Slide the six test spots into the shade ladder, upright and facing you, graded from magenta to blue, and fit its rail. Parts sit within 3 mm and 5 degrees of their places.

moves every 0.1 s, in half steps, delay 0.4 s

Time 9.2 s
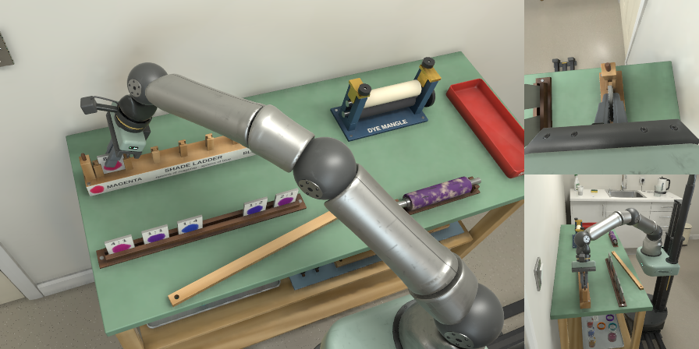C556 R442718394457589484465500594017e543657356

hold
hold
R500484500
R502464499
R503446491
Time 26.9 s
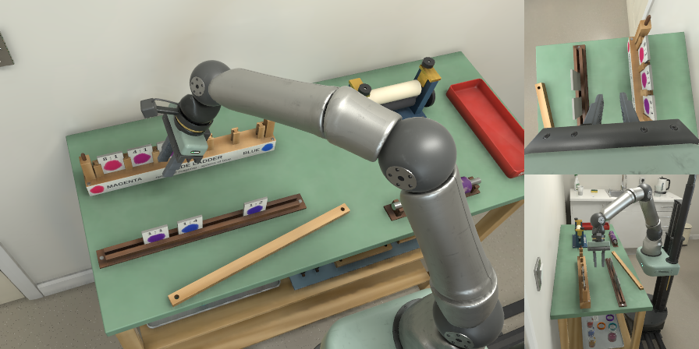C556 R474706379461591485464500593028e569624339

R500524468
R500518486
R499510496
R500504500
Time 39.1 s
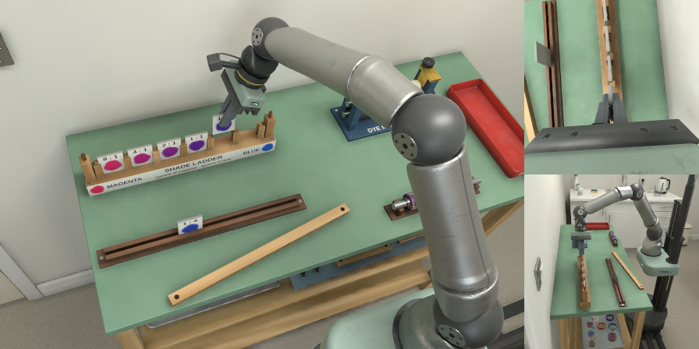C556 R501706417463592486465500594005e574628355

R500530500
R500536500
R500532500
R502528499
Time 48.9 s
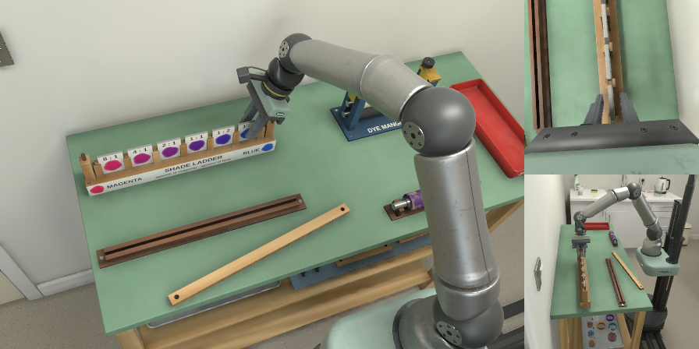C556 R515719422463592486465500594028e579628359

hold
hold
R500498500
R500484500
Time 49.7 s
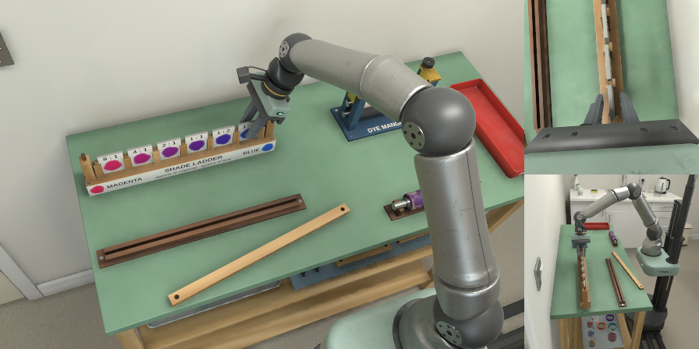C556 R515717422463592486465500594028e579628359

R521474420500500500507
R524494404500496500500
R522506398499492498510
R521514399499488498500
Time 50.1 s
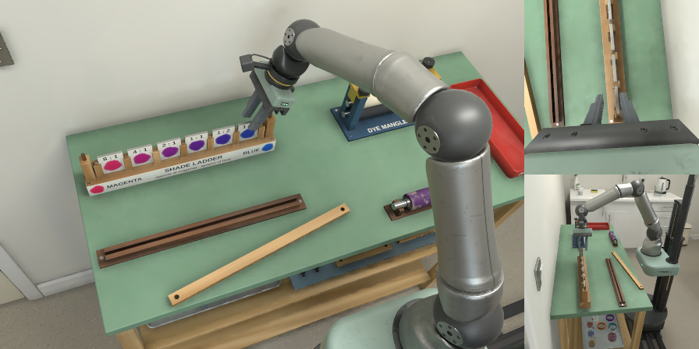C556 R517706416462592486465500594028e584622351

R520518397500486500507
R520522397498484501500
R521524399498484501500
R520526402499488498500
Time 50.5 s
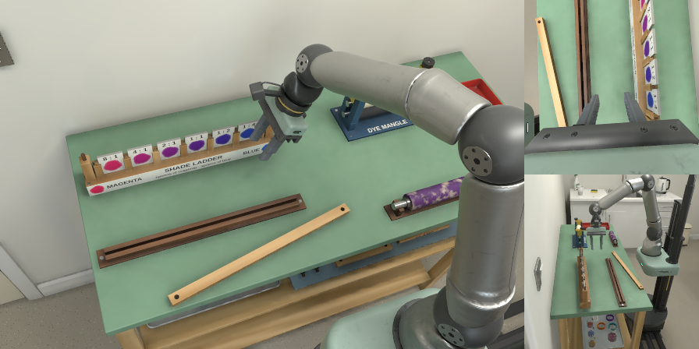C556 R522707394463592484460500592043e593614338

R520530404499492498500
R516534417500494500500
R514534435
R509530460
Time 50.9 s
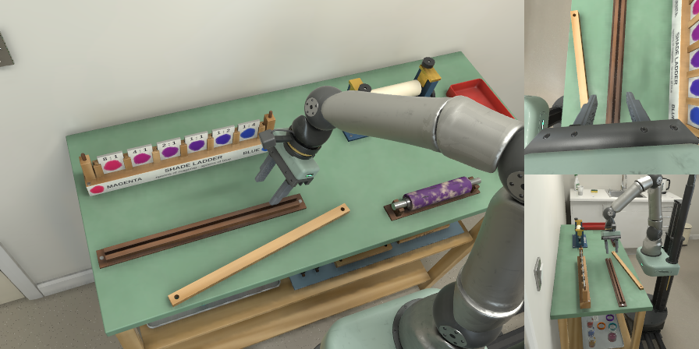C556 R527712371465592480450500587050e601611327

R505524482
R501512494
hold
hold
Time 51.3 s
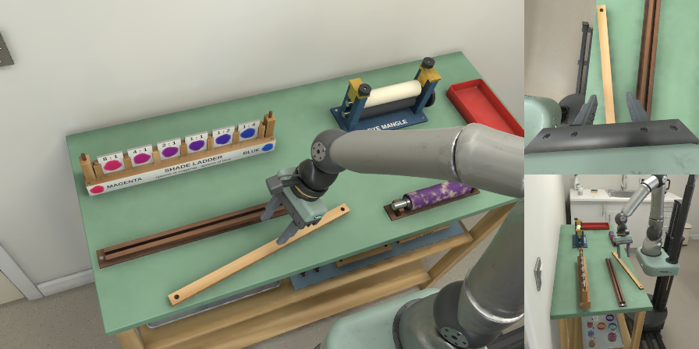C556 R530719357465592480448499585050e605610323

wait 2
R497510499
R495524496
R492538496
R489546495
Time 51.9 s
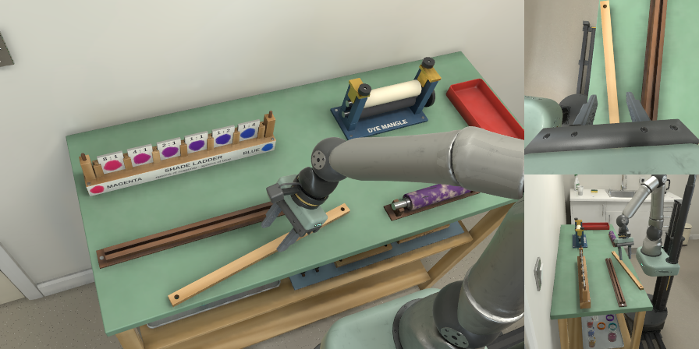C556 R530721356466592479448500585050e604610323

R491544494
R494536495
R495524496
R496514498
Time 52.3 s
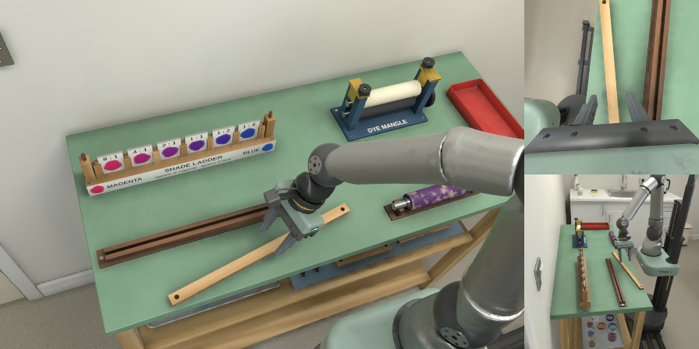C556 R529727355466592479448500585050e599611327

R499506498
hold
hold
R500500500500500500460
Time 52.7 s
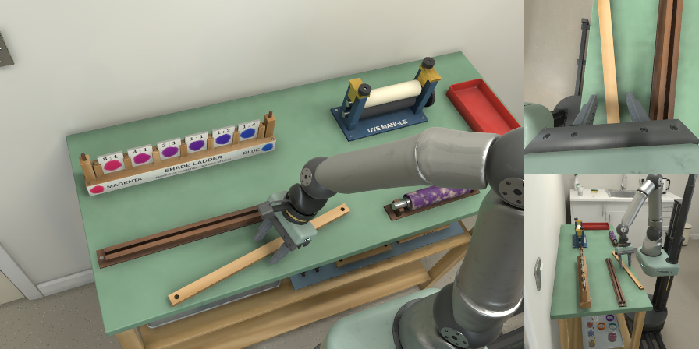C556 R527734354466592479448500585050e595612330

R500500500500500500460
R500500500500500500460
R500500500500500500490
R500500500500500500490
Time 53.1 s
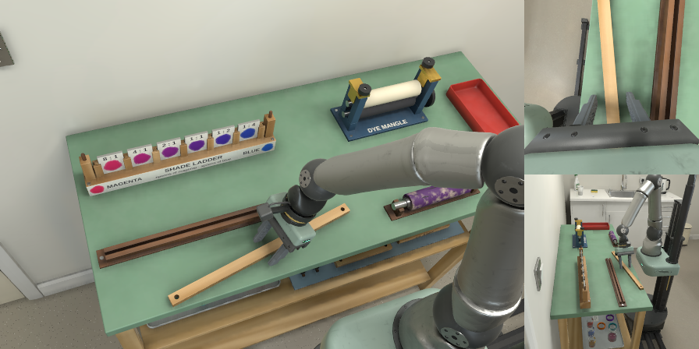C556 R527735354466592479448500585050e594612330

R500500500500500500490
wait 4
R500484500
R500462500
R500434500
R498410504
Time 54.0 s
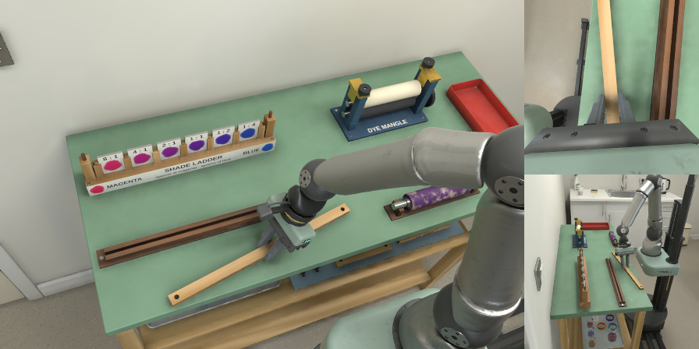C556 R527735354466592479448500585021e594612330

R494398509
R487400516499502498500
R473414531497506499500
R458432545498508501500
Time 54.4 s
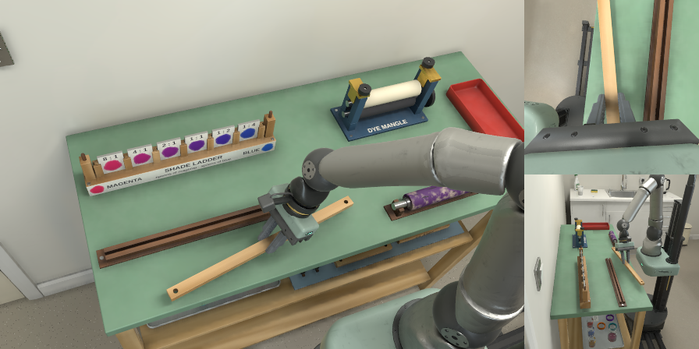C556 R527721354466592479448500585021e603610324

R443458563500510500500
R435478575500514500500
R430492582501516502500
R429496580501514502500e431522547
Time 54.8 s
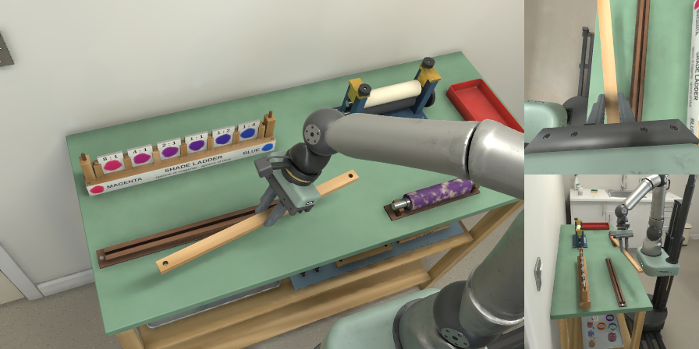C556 R521701361465592480451501587021e606610322

R429498580501512502500
R429502580501508502500
R431502581
R431502581501502502500
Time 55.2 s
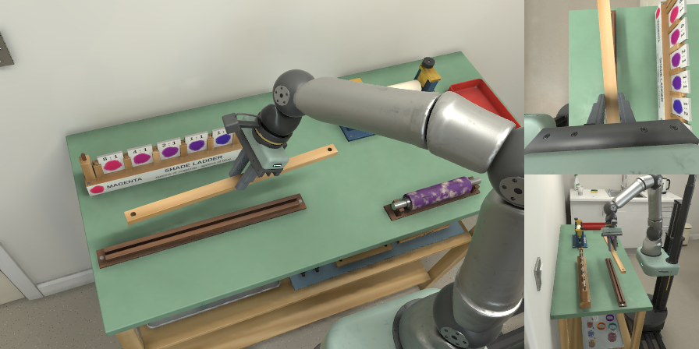C556 R506698378464592484461501592021e592613332

R436502573
R445504564
R457508551
R469514536
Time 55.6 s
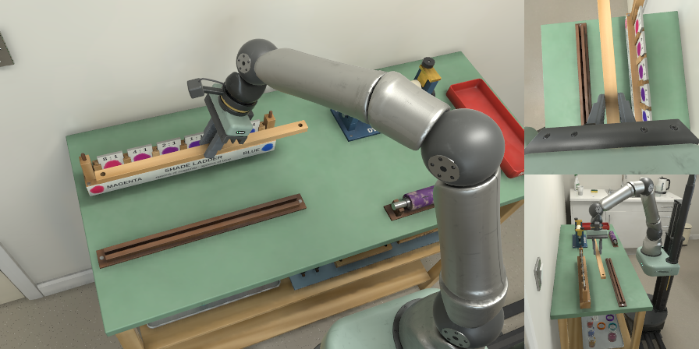C556 R490699396463592485464500593021e576623345

R482514520
R495514506
R500508500
hold
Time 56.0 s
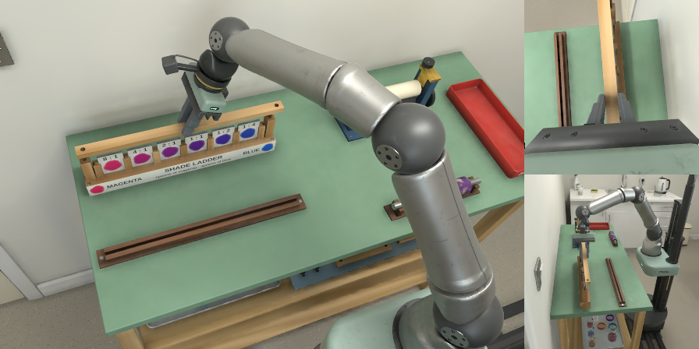C556 R480701408463592486465500593021e566632354

hold
hold
R500504500
R500508500
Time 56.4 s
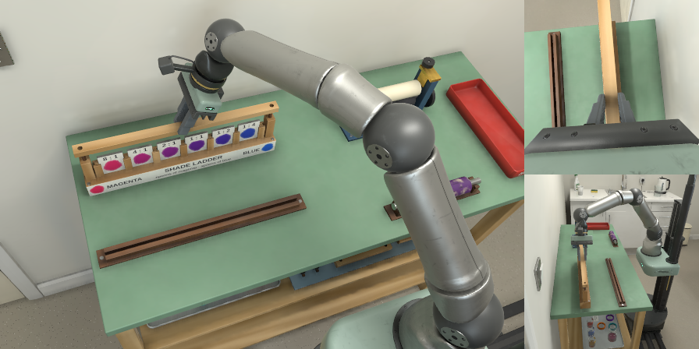C556 R479703409462592486465500594021e565633355

R500510500
R500512500
R500514500
R500516500
R500516500
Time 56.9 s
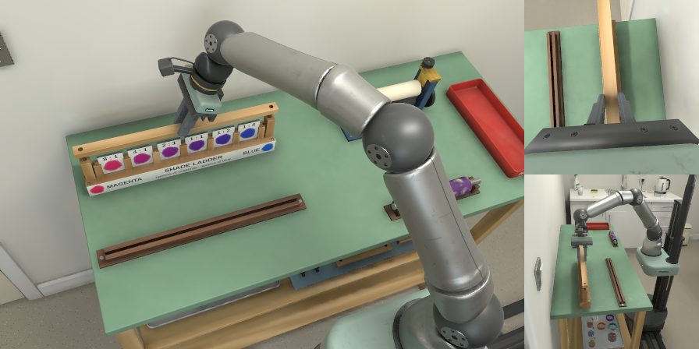C556 R479704409462591486465500594021e565634355

R500514500
R500510500
R500508500
hold
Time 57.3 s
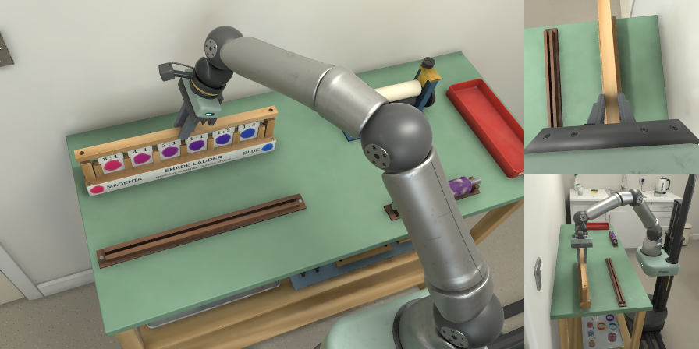C556 R479708409462591486465500594021e565634356

hold
R500504500499500498529
hold
R500504500500500500500
hold
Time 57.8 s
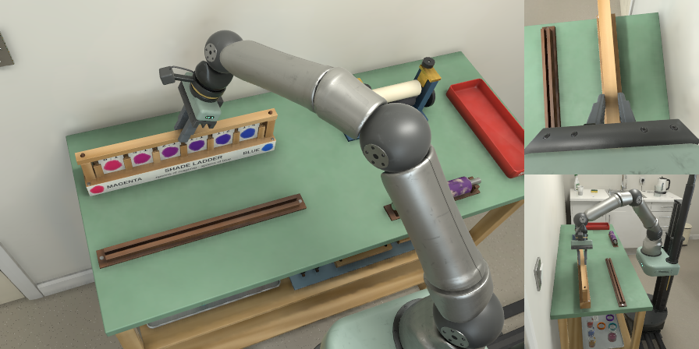C556 R479709409462592486465500594021e565634356

hold
hold
R506484501
R511464502
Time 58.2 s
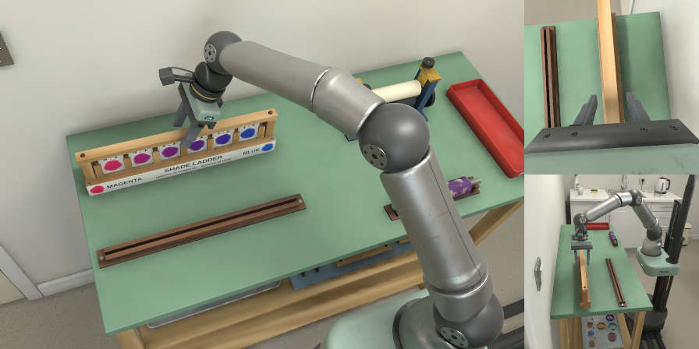C556 R479710409462591486465500594050e565635356

R526440499
R540426492498500501521
R557422481497500507500
R566430469495500511529
R574436459496500512500
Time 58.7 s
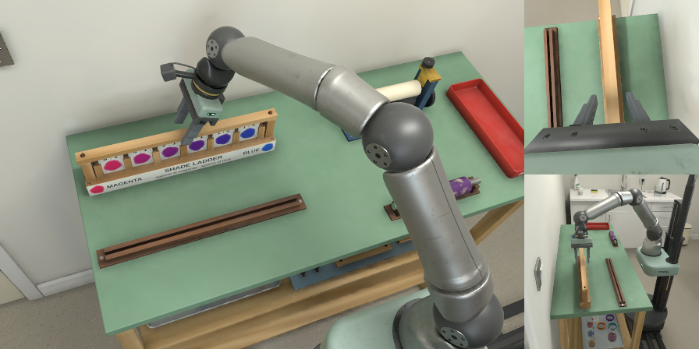C556 R481704409462592486465500594050e567632354

R573446455495500513515
R567456457495500511500
R556468465496498505504
R538480474497498502500
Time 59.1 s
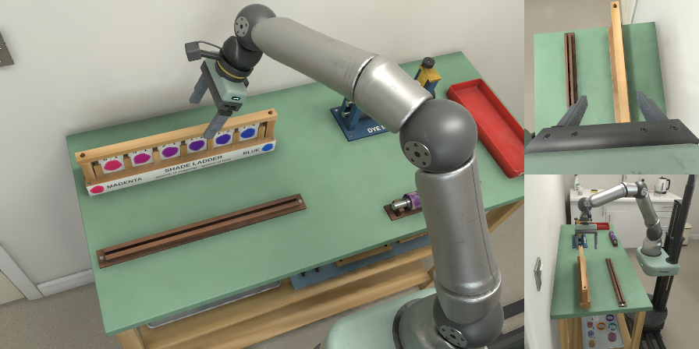C556 R494688404457589484465500594091e582620346

R524488486498500501500
R512496492
R503498498
hold
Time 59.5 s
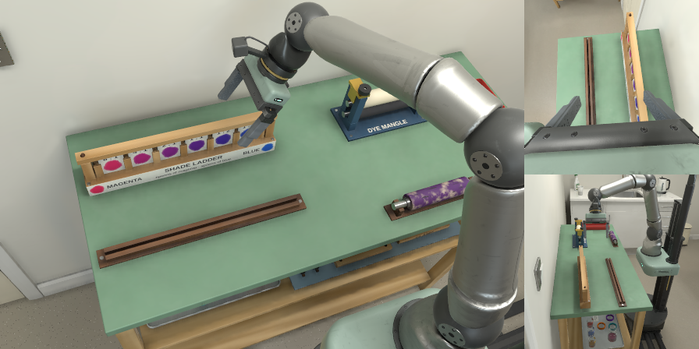C556 R508679395451585481464500593110e594614337

hold
hold
hold
hold
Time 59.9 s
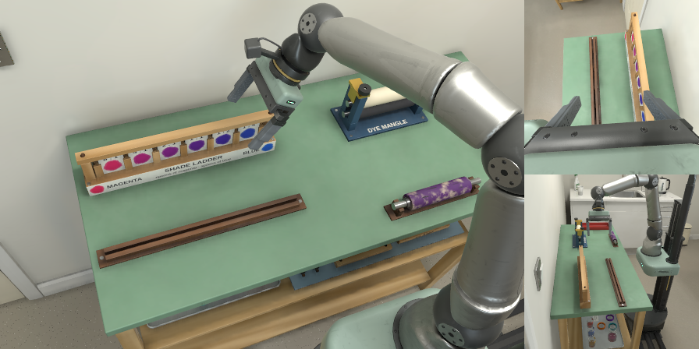C556 R511678394451585481465500594110e596613335

hold
hold
hold
hold
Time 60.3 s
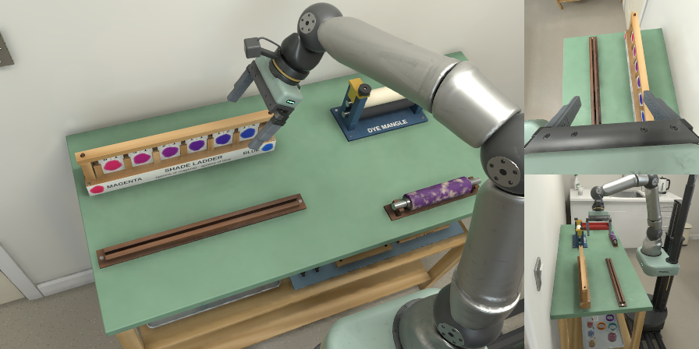C556 R511678394451585481465500594110e596613335

hold
hold
hold
hold
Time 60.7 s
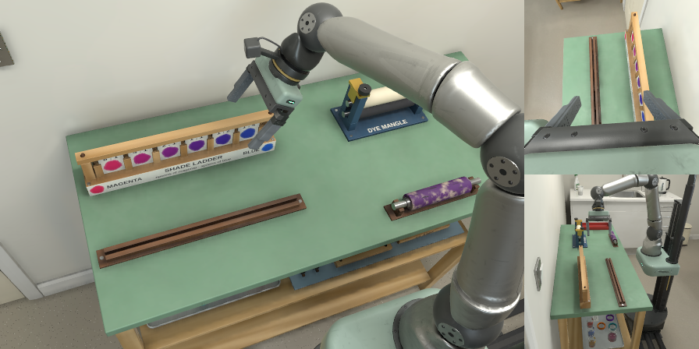C556 R511678394451585481465500594110e596613335

done
